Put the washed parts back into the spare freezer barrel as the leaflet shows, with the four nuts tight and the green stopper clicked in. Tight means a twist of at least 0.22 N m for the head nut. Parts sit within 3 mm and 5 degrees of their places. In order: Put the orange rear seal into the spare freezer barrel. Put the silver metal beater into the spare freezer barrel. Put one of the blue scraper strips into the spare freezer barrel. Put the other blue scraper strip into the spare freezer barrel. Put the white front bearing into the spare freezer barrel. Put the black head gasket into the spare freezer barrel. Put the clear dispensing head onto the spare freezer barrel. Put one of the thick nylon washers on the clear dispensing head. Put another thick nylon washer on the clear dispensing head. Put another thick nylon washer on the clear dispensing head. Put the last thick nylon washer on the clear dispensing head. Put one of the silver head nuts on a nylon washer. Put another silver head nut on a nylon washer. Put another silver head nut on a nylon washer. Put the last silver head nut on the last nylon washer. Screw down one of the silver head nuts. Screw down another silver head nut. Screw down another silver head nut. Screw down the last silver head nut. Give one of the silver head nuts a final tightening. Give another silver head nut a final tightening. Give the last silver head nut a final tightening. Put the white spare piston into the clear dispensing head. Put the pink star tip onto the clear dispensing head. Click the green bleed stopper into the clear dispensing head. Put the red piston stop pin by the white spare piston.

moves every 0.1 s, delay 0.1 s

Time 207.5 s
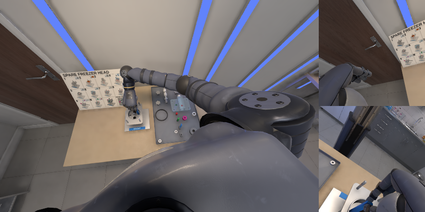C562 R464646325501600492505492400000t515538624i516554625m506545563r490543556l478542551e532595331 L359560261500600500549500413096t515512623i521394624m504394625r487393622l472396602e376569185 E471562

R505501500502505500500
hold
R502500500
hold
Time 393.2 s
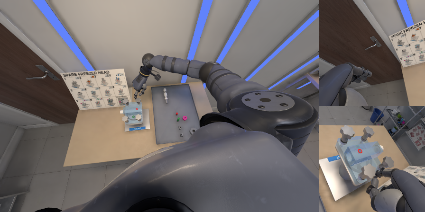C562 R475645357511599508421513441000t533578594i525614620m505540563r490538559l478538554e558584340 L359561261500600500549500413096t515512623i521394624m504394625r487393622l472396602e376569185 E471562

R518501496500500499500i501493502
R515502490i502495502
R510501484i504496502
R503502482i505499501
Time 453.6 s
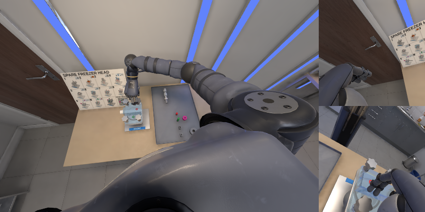C562 R465643341500600500490500401045t515517624i524577625m506577625r491540565l479539559e536585339 L359561261500600500549500413096t515512623i521394624m504394625r487393622l472396602e376569185 E471562

R501511500t500502500m500497500
Rt500508499i499496499m500496499
R500502500t499498501i500499500m500500501
Rt500502500i500496500m500497500
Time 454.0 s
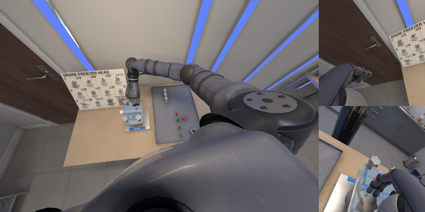C562 R465646341500600500490500401035t515522624i523573625m506573625r491540565l479539559e536586339 L359561261500600500549500413096t515512623i521394624m504394625r487393622l472396602e376569185 E471562

Rt500508501i500490501m500490501
Rt500511500i500488500m500488500
Rt500505500i500498500m500495500
Rt501510497i499496498m500498498r499500499l500500499
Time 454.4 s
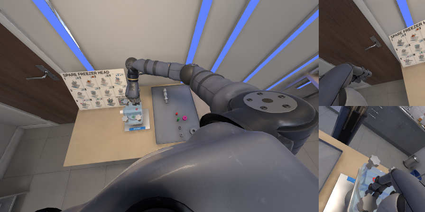C562 R465645341500600500490500401027t515525626i524567626m507567626r491540565l479539559e536586339 L359561261500600500549500413096t515512623i521394624m504394625r487393622l472396602e376569185 E471562

Rt502521492i498492496m499494495r500500497l500500497
Rt503528489i498487495m499489494l501500497
Rr500500497
Rt503527491i499484496m500486496r500500497l501501498
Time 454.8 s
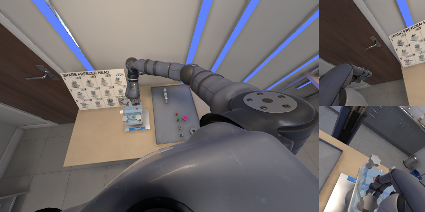C562 R465646341500600500490500401025t515528624i523568625m506568624r490540562l479539556e536586338 L359561261500600500549500413096t515512623i521394624m504394625r487393622l472396602e376569184 E471562

Rl500500498
Rr500500497l500500498
Rt502528490r500500497l500500498
hold
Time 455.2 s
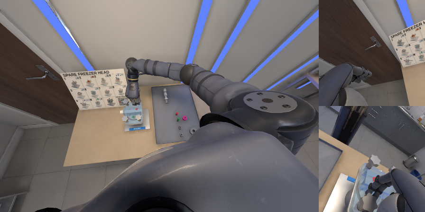C562 R465646341500600500490500401025t515527624i524567625m506567625r491540559l479540554e536586339 L359561261500600500549500413096t515512623i521394624m504394625r487393622l472396602e376569185 E471562

R501499500500512500500m499488495r500501498l500501498
R501499500500533500500
R501499499501548500500e546509497
R501499499500552500500t506527490m500491496r499501499l500501499
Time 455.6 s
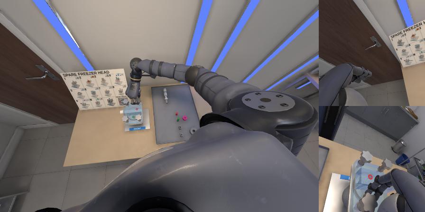C562 R465646341501600501441501419021t508529623i525565625m506565624r491541557l479541552e547589338 L359561261500600500549500413096t515512623i521394624m504394625r487393622l472396602e376569184 E471562

R501499499500541501500t510527491
R500498499500520501500t513526491r499501499
R499498499500506501500
Rt516526491m500489496r500502499
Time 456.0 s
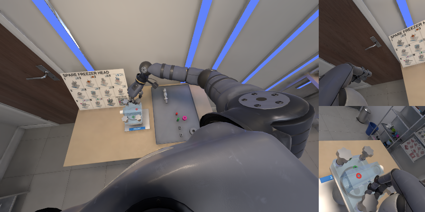C562 R466646341500600500421500438020t507529623i526565625m506565624r490542556l478541551e557590336 L359561261500600500549500413096t515512623i521394624m504394625r487393622l472396602e376569184 E471562

Rt516526490i496486495m500490496
R500499498500508500500
R500499498500523500500t517527490
R500498498501525500500
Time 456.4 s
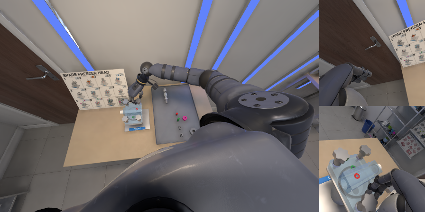C562 R465646341500600500411500455021t508529623i525565625m506565624r490543556l478541551e560591335 L359561261500600500549500413096t515512623i521394624m504394625r487393622l472396602e376569184 E471562

R500498498500513500500
R499498498500504500500t519527490i496485495
hold
Rt520528489m499491497
